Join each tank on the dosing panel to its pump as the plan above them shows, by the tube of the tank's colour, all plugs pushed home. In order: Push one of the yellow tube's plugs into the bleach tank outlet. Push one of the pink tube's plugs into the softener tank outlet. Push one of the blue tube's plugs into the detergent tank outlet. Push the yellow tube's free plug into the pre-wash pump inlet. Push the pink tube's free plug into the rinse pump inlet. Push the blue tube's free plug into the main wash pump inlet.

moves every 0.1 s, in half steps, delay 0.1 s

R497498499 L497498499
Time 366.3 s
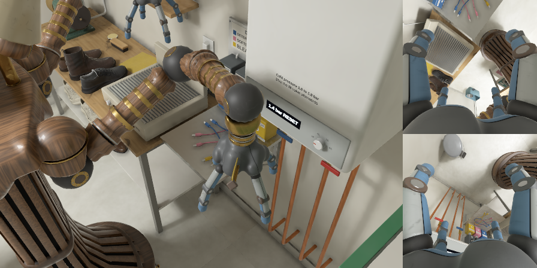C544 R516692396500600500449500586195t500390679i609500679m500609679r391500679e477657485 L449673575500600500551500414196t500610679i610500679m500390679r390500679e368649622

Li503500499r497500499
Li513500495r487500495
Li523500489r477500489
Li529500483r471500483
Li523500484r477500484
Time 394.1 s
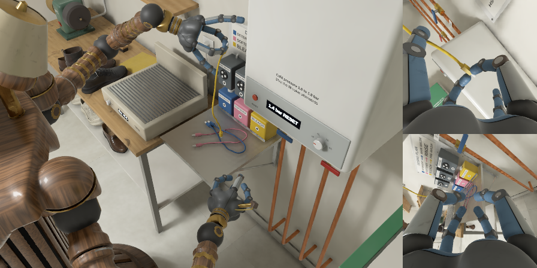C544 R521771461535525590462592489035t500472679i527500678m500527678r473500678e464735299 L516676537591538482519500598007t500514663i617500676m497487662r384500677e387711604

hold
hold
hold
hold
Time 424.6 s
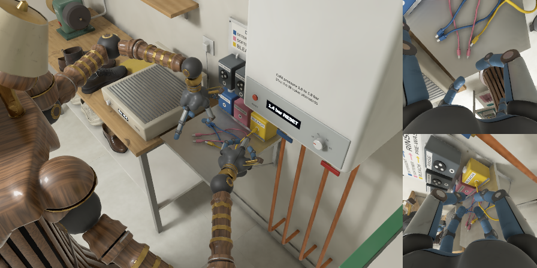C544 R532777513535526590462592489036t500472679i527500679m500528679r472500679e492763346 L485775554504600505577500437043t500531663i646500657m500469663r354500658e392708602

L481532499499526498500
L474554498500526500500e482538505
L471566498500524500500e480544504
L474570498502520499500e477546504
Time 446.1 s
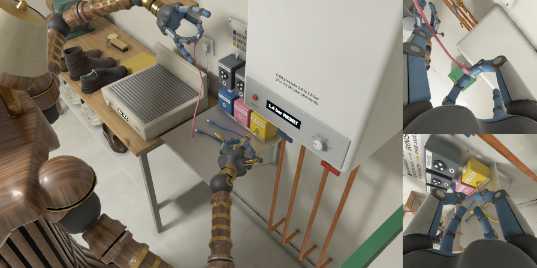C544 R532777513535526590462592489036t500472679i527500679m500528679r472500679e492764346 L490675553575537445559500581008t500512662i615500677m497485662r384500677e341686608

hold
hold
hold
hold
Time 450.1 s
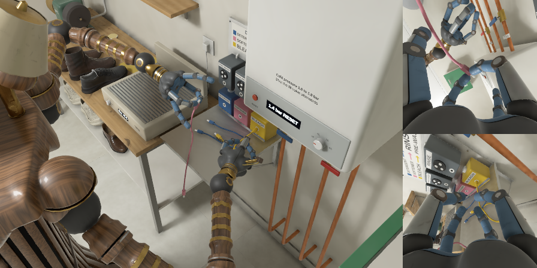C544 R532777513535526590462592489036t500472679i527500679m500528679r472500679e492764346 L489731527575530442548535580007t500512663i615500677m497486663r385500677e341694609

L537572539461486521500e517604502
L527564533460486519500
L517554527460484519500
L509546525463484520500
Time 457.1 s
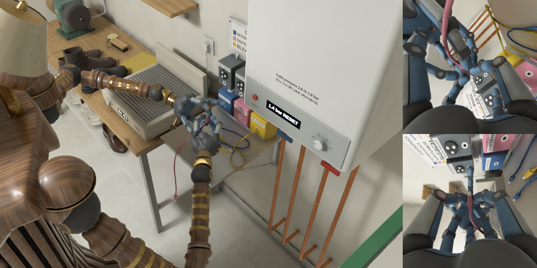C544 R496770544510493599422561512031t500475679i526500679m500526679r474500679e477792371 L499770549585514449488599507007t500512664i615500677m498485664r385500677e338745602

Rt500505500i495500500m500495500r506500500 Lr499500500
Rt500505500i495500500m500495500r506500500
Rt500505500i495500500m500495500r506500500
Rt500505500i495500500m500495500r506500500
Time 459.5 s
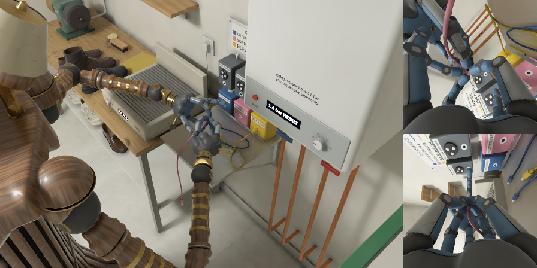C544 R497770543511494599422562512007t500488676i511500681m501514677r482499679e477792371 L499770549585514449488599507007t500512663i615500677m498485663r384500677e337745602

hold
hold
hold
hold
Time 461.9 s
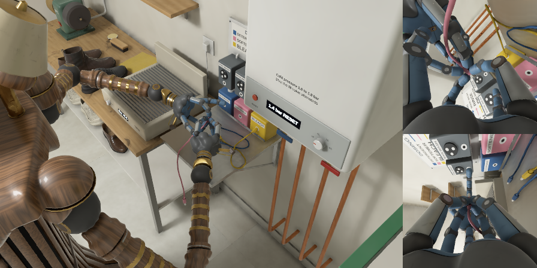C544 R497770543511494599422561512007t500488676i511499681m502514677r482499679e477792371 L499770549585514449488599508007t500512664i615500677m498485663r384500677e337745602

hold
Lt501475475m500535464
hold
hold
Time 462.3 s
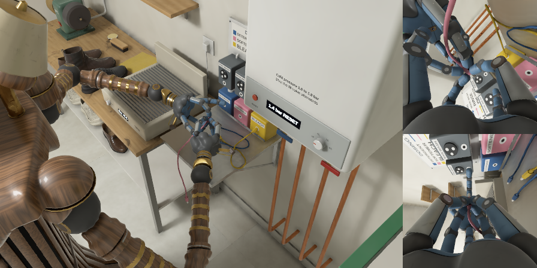C544 R497770543511494599422561512007t500488676i511499681m503514677r482499679e477792371 L499770549585514449489599508007t500512664i615500677m498485663r384500677e337745602

hold
hold
L498498496500500500500
hold
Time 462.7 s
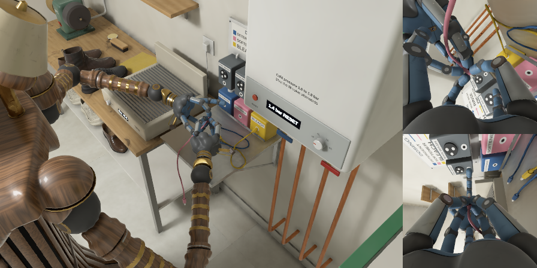C544 R497770543511494599422561512006t500488676i511499681m503514677r482500679e477792371 L499770549585514449489599508007t500512664i615500677m498485663r384500677e337745602

hold
L503500496t501475474m499535465
L499498498500500500500
hold
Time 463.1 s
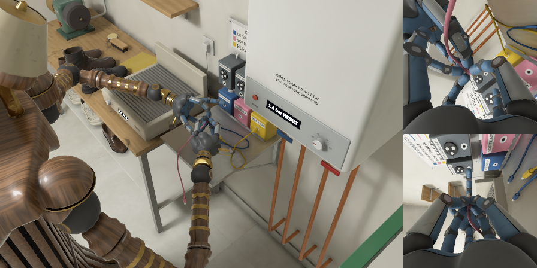C544 R497770543511494599422561512006t500488676i511499681m502514677r482500679e477792371 L498770549585514449489599508007t500512664i615500677m498486663r384500677e337744602

hold
hold
L499498498500500500500
hold
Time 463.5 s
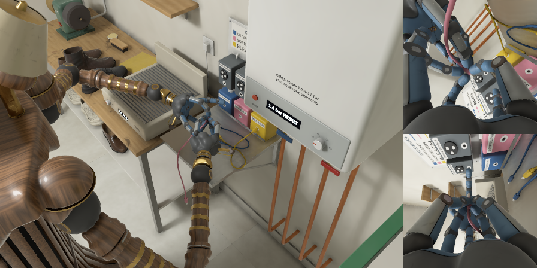C544 R496770544511494599422561512006t500488676i511499681m502514676r482500679e477792371 L498769549585514450489599508007t500512664i615500677m498486663r384500677e336744602

Lt501475473m499534466
hold
hold
Lt501484486m500521483
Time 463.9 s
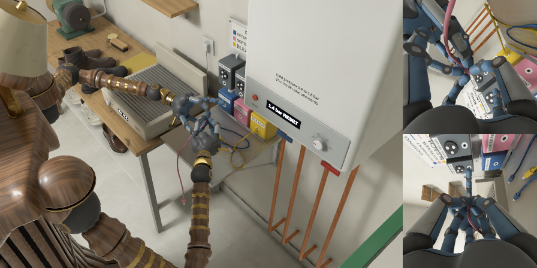C544 R496770544511494599422561512006t500488676i511499681m502514676r482500680e477792371 L498769549586514450489599509007t500512664i615500677m498486663r384500677e336744602

Lt500498499m500503499
Lt500501500m500499500
Lt500502500
Lt500502499m499498500
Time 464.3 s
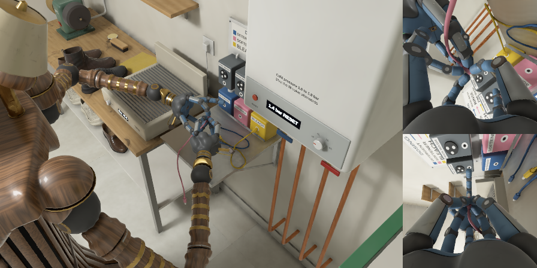C544 R497770544510493599422561512005t500488676i510499681m503513676r482501679e477792371 L498769550586514450489599508009t500513665i615500677m498485663r384500677e336744602

Lt500503499m499497500
Lt500508499i512500494m500491501r489500494
Rt500528479i450502453m494460465r548498459 Lt500509499i517500491m502489501r483500491
Rt500523484i456503462m493466473r542497467 L500498496t500507499i517500490r481500489
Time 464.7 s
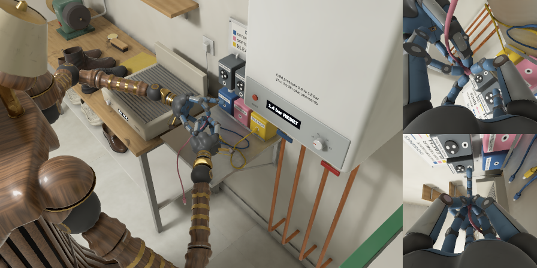C544 R496770544510493599422561512003t500489676i510497681m507512675r483503679e477792371 L498769549585514450489599508017t500518664i617500676m498481662r382500676e336744602

Rt500520487i460503467m493470478r538496472 Li516500489m502498500r484500489
Lt500500499i513500490m501502500r488500490
Li510500493r490500492
Li506500496
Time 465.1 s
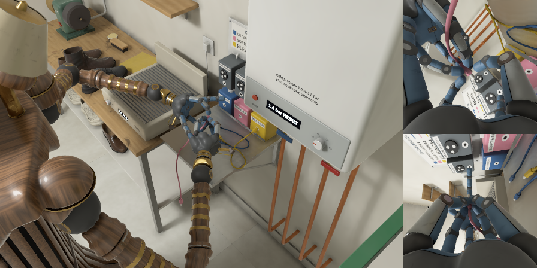C544 R496770544510493599422561512003t500489676i511497681m508512675r483504679e477791371 L498769549585514450489599508030t500524663i638500663m500475663r361500663e336744602

Li504500497
L497500499r499500499
L494502501498502501500
L490500503i501500499
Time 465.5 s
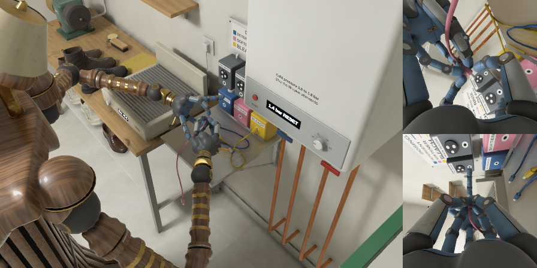C544 R496770544510493599422561512003t500489676i511497681m508512675r483504679e477791371 L498769549585514450489599508028t500524663i645500659m500476663r355500658e336744602

L486498508
R498498496498502496500 L482496508
R500498496491504489500 L480494509
R504502503482508480500t500522484i457503464m492468475r540496469 L480494509502504504500
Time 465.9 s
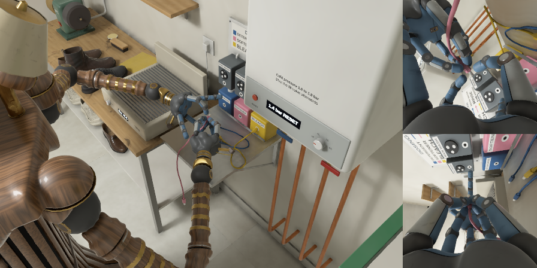C544 R496770544510494599423562512003t500489676i511497681m508512675r483504679e477792371 L495770551585514449488599507028t500524662i646500658m500476663r354500657e333745602

R511516517476512472500t500520486i459503467m492470478r538496472 L482494508506510511500
R520530528470514466500t500523483i455503461m492466473r542496467 L484494509512516518500e523416529
R529538536467514465500t500526480i452503456m492462468r546496462 L485492510519526526500e542388534
R531542540469514465500t500529477i448503450m492459463r549496457 L485490510526530531500e559366532
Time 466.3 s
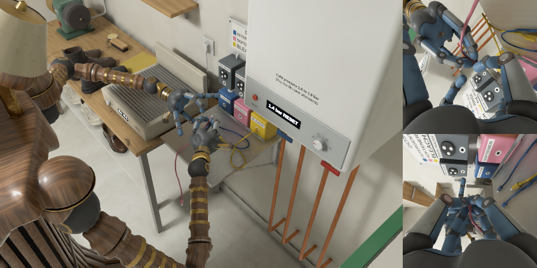C544 R499774547518508598438578505003t500489676i511497681m508512675r483504679e480790376 L491769554580522444482597513028t500524662i646500658m500476663r354500657e333734605

R530544543468516463500 L485488510529532532500
R530544543468516463500 L484488509531532531500
R530544543468516463500 L486488508532532528500
R532542542468516463500e516480578 L486488508535532526500
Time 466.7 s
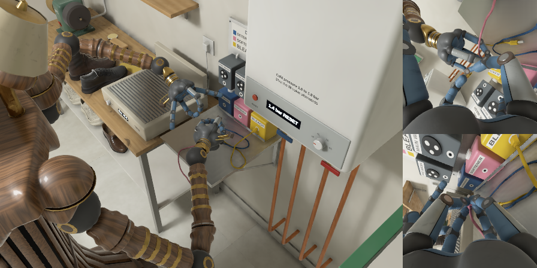C544 R507785557533524591461591490002t500489675i511497681m509511675r484506678e485787390 L487769557558551436466586538028t500524662i646500658m500476663r354500657e346705610

R535540542469516465500e516476583 L486490508536532524500
R536534540471514468500e517470580 L486490508538532523500
R536526537477510474500 L486490508538532520500
R536522533486508483500 L488488507539530517500
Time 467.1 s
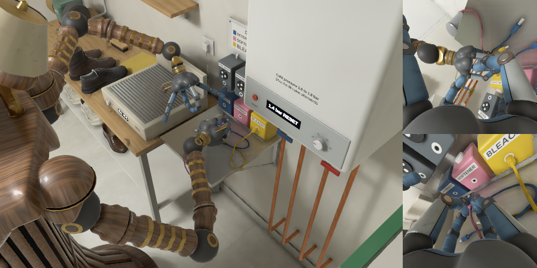C544 R516794566550533580484594471001t500489675i511497681m510511675r485506678e489781406 L483768559531575442465566566028t500524662i646500658m500476663r354500657e361682607

R533516527493504492500 L485490506541532516500e564444471
R523510517 L485490506542532514500e553472480
R510504506t500527480i450503453m490462467r546493461 L486490508543530511500e542488486
R500500500t500524483i453503459m490465472r542493466 L486492508543530508500e537494489
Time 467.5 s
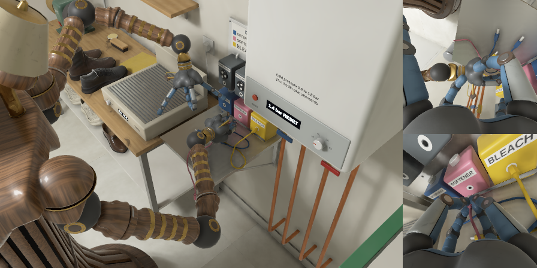C544 R523798573555535576490593465001t500489675i511497681m510510675r485507678e490777415 L479766562510592462478539589028t500524662i646500658m500476663r354500657e373668601

Rt500519487i459503467m490471479r536493473 L484492504542532506500e533502493
L485492506539528504500e524510498
L483494507530522501500e513514502
L487496505519514501500e506516503
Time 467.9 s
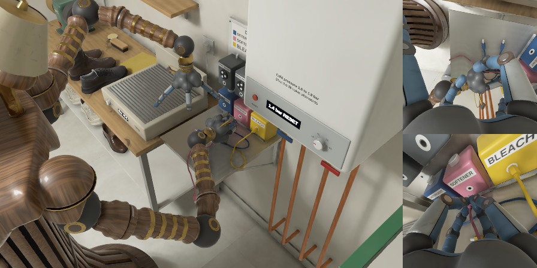C544 R523798573555535576490593465002t500489676i511497681m510511675r484506678e490777415 L476765566501600491498509600028t500524662i646500658m500476663r354500657e378667599

L492498502509506500500e505510502
Le507508501
hold
L500498496
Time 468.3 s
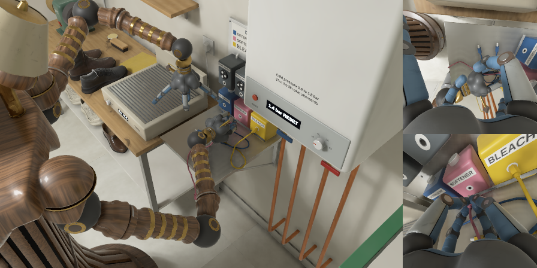C544 R523798573555535576490593465002t500489676i511497681m510511675r484506678e490777415 L474765568501600500504500600028t500524662i646500658m500476663r354500657e377668600

hold
hold
hold
hold
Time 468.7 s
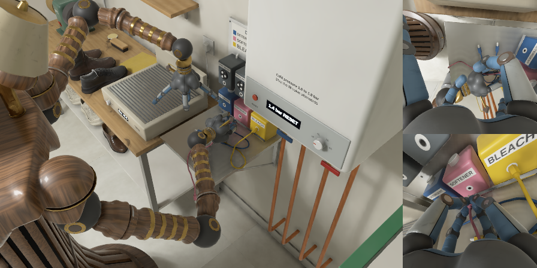C544 R523798573555535576490593465002t500489676i511497681m510511675r484506678e490777415 L474765567501600500504500600028t500524662i646500658m500476663r354500657e378668600

hold
hold
hold
hold
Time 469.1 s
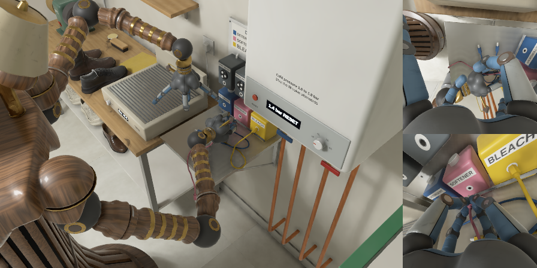C544 R523798573555535576490593465002t500489676i511497681m510511675r484506678e490777415 L474765567501600500504500600028t500524662i646500658m500476663r354500657e378668600

hold
hold
hold
hold
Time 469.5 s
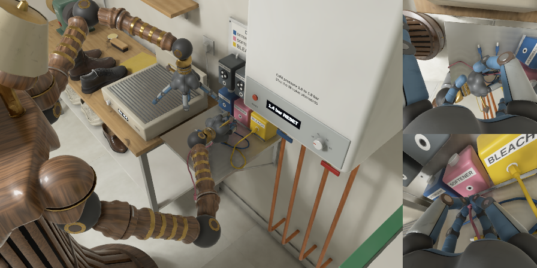C544 R523798573555535576490593465002t500489676i511497681m510511675r484506678e490777415 L474765567501600500504500600028t500524662i646500658m500476663r354500657e378668600

R500500500503508496500
R500502504507516492500
R499502507509520488500t500522485i457503465m491469476r539495471
R501502506509524488500t500525482i453503458m490465471r543494465
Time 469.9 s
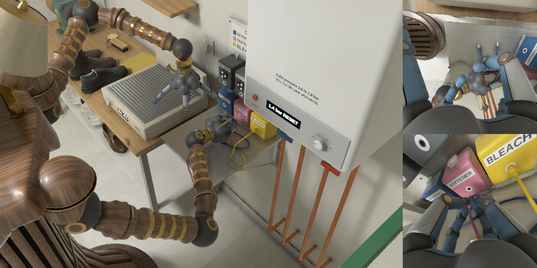C544 R524799574560532574490594467002t500489676i511497681m510511675r484506678e487780418 L474765567501600500504500600028t500524662i646500658m500476663r354500657e378668600

R500502504508522489500t500527479i450503453m490462466r546494460
R497500504507516492500t500529477i448503450m490460464r548494458
R498498501506510494500t500527479i450503453m490462467r546494461
R499500498t500522484i456503463m490468475r540493469
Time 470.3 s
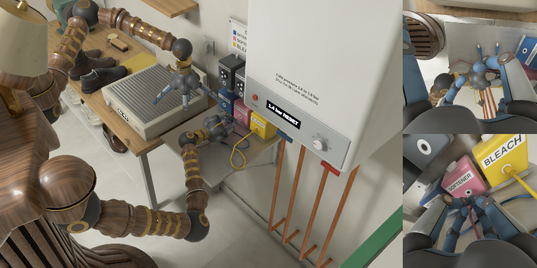C544 R524799575572523565493596474001t500489675i511497681m510510675r485507678e480784425 L474765568501600499504500600028t500524662i646500658m500476663r354500657e378668600

Rt500519487i459503468m490472479r536493474
Ri459503467r536493473
hold
hold
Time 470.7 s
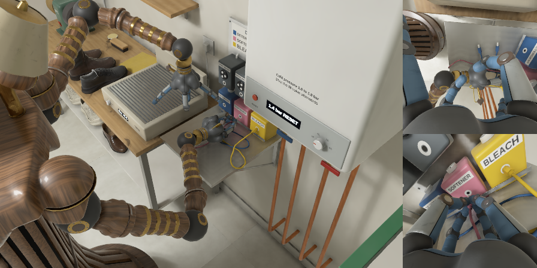C544 R524799575574521564494597475002t500489676i511496681m510511675r485507678e479785425 L474765567501600500504500600028t500524662i646500658m500476663r354500657e378668600

hold
hold
hold
hold
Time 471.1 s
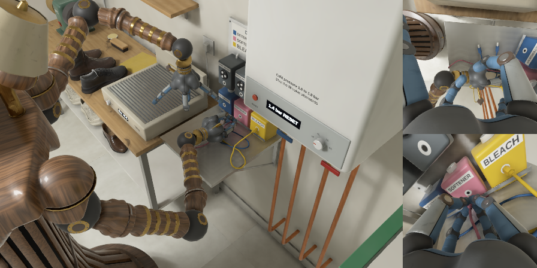C544 R524799575573521564494597475002t500489676i511496681m510511675r485507678e480785425 L474765567501600500504500600028t500524662i646500658m500476663r354500657e378668600

hold
hold
hold
hold
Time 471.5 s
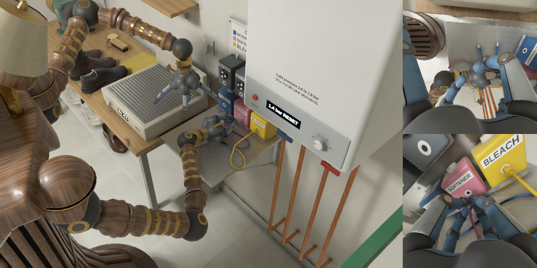C544 R524799575573521564494597475002t500489676i511496681m510511675r485507678e480785425 L474765567501600499504500600028t500524662i646500658m500476663r354500657e378668600

R499498498500500500500
R503496501t500521485i457504464m490470476r538493471
R510496506t500523483i455504461m490467473r541493468
R515496510t500521485i457503464m490469476r539493471
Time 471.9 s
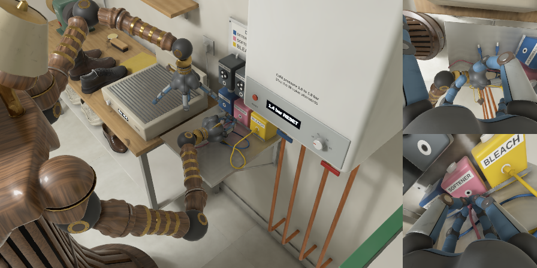C544 R525799575573522564493597475002t500489676i511497681m510511675r485507678e480784426 L474765567501600500504500600028t500524662i646500658m500476663r354500657e378668600

R515496510
R513496511
R515496510
R514496508500500500500
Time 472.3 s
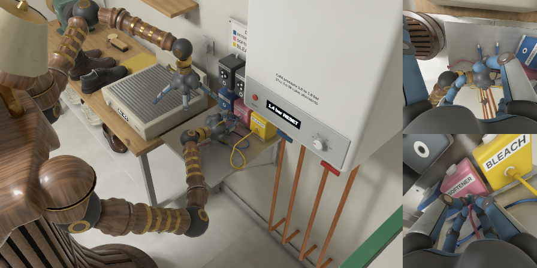C544 R528799578573522564493597475002t500489676i511496681m510511675r485507678e481782428 L474765567501600500504500600028t500524662i646500658m500476663r354500657e378668600

R517498511t500525482i453504458m490465471r543493465
R518498513t500528478i449504451m490461465r547493459
R521498513t500531475i446503445m490458460r550493454
R521498513t500530475
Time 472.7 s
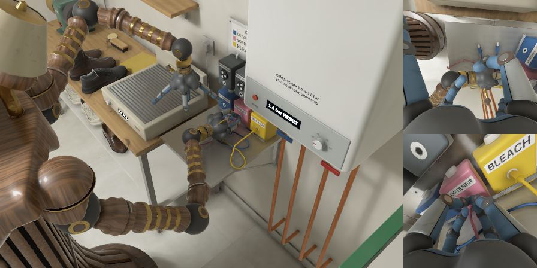C544 R530799580573522564493597475001t500490675i511497681m510510674r485507678e481781430 L474764567501600500504500600028t500524662i646500658m500476663r354500657e378669600

R519498510500500500500m489458461
Ri446503446
hold
hold
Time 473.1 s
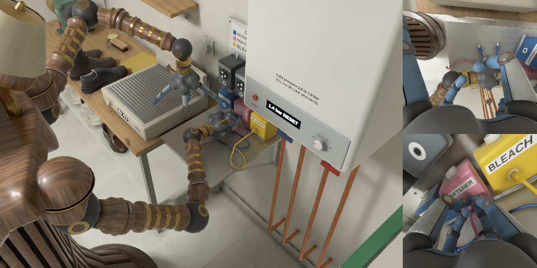C544 R530799580574522564493597475000t500491674i511497680m511510674r486509677e481780431 L474764567501600500504500600028t500524662i646500658m500476663r354500657e378669600

hold
hold
hold
hold
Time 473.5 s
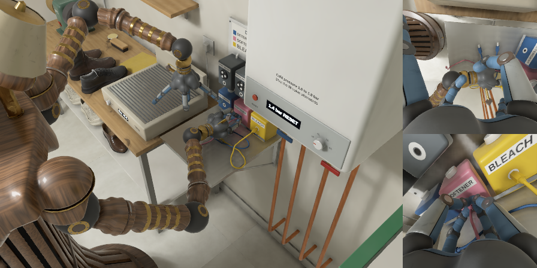C544 R530799580574522564493597475000t500491674i511497680m511510674r486509677e481780431 L474764567501600500504500600028t500524662i646500658m500476663r354500657e378669600

hold
hold
hold
hold
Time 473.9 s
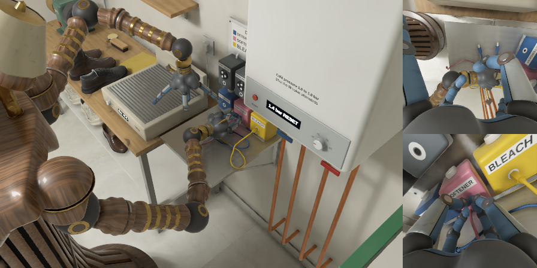C544 R530799580574522564493597475000t500491674i511497680m511510674r486509677e481780431 L474764567501600500504500600028t500524662i646500658m500476663r354500657e378669600

hold
hold
hold
hold
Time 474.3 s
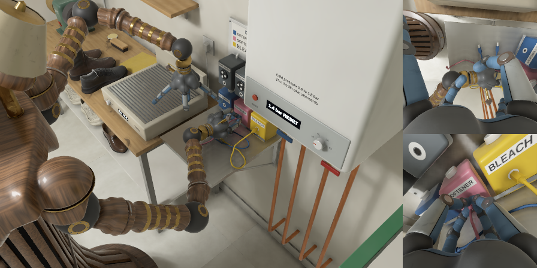C544 R530799580574522564493597475000t500491674i511497680m511510674r486509677e481780431 L474764567501600500504500600028t500524662i646500658m500476663r354500657e378669600

hold
hold
hold
hold
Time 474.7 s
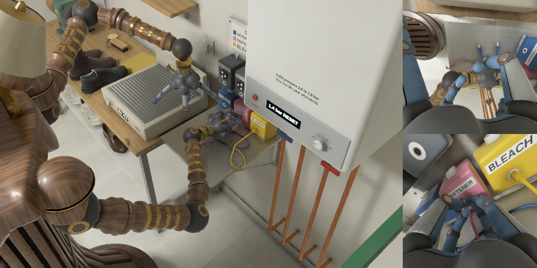C544 R530799580574522564493597475000t500491674i511497680m511510674r486509677e481780431 L474764567501600500504500600028t500524662i646500658m500476663r354500657e378669600

R513498507t500529477m493458461r549494455 Lt500501500m500499500
R508498502t500523482i454503457m493464469r542494464 Lt500507500m500493500
R504498498t500505495i480503482m494486489r519495486 L499498498501496502500t500508501m500492500
R501498497t500486503i509503496m495510502r494495499 Lt500506500
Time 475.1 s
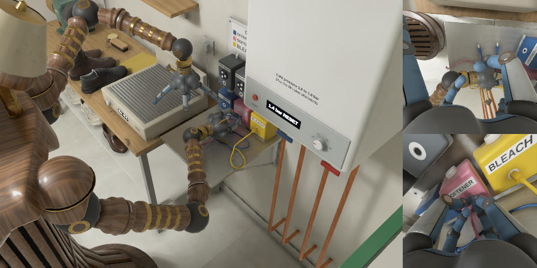C544 R530799580574522564493597475000t500491674i511497680m512510674r486509677e481780431 L474765568501600500504500600035t500528663i646500658m500473663r354500657e378669600

R500498496t500482505i516503499m494518505r486496502 L500498496500496500500e502510504
R496496493t500483506i517504501m493520507r485495503 L500496496500494500500t500501500e502524508
R484492484t500492502i512502502m488517505r487491503 L497496495500494500500e503530510
R471488473t500498500i504501501m493505502r496494501 L496498497500496500500e500526509
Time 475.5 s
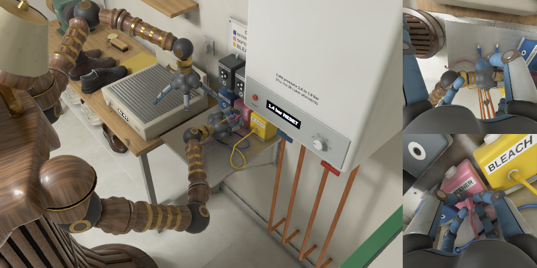C544 R530799580573522564493597475035t500473679i526500678m506527679r473504678e481781430 L475764568500600500499500600044t500532663i646500658m500468663r354500657e378670600

R460484465m495500500r501497500 L498498496502496499500e505518504
R457478460 L500498496500494500500e507508501
R449468453m499498499 L500500496500494500500e509506500
R443460442501500502500m500498499 L502502499
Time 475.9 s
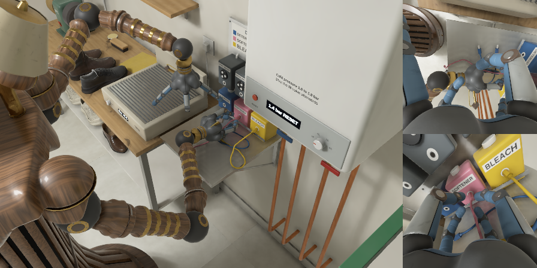C544 R521795572573522564493596475038t500472679i528500679m499530679r472499679e480784424 L474764567500600499496501600044t500532663i646500658m500468663r354500657e378673601

R452454429504494507500 L506516503500496500500
R466454421508488514500m501498499 L516530507500494500500
R488460420512482521500m501499500e490530403 L524544510
R501466424514478526500e493522396 L527552512502496499500
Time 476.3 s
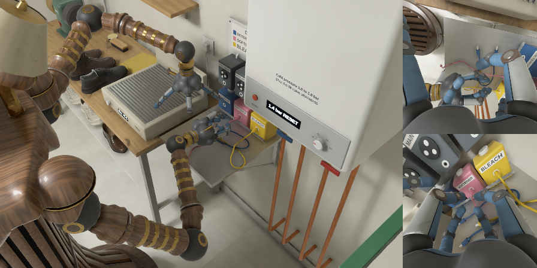C544 R511786557567525570487597478036t500472679i528500679m499528679r472500679e479790410 L477769569500600499492501600044t500532663i646500658m500468663r354500657e379675602

R510466426515474528500e509500392 L527558512
R515468428517472527500 L526562513502496499500
R516472430518474529500 L523566513500496500500
R515476439516478525500 L519570510
